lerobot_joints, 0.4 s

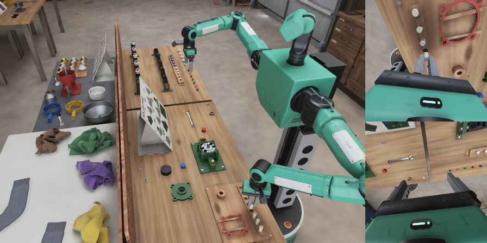R joints 0 102 4 115 103 -89 25, 436 -503 294, 0 0 -100, 0 -100 0, 110. L joints 90 85 -118 132 -109 70 -62, 359 390 68, 0 0 -100, 92 -39 0, 13. Torso joints 700. Base. Camera 818 1016 1083, -17 -76 -62, -98 22 1
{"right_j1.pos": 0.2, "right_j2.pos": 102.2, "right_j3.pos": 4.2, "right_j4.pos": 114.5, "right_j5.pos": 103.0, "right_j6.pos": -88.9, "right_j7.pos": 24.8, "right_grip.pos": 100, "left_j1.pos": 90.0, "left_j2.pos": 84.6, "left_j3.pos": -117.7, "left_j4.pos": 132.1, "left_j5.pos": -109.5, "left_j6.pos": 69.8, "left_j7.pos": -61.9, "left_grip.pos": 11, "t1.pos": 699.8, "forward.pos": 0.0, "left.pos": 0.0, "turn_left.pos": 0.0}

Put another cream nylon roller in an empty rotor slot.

{"right_j1.pos": 0.4, "right_j2.pos": 102.4, "right_j3.pos": 4.1, "right_j4.pos": 114.5, "right_j5.pos": 103.1, "right_j6.pos": -88.9, "right_j7.pos": 24.7, "right_grip.pos": 100, "left_j1.pos": 95.6, "left_j2.pos": 71.9, "left_j3.pos": -118.9, "left_j4.pos": 135.9, "left_j5.pos": -106.2, "left_j6.pos": 72.5, "left_j7.pos": -47.0, "left_grip.pos": 0, "t1.pos": 698.7, "forward.pos": 0.0, "left.pos": 0.0, "turn_left.pos": 0.0}
